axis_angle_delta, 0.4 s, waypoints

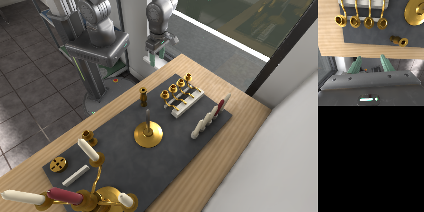R 453 -145 214, 0 1 -100, -31 -95 -1, 58. Camera 649 -738 742, -16 54 -83, 94 33 4

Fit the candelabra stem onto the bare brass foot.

position: -2.1 -13.5 -4.7; rotation: -0.07 0.00 -1.00 8.3
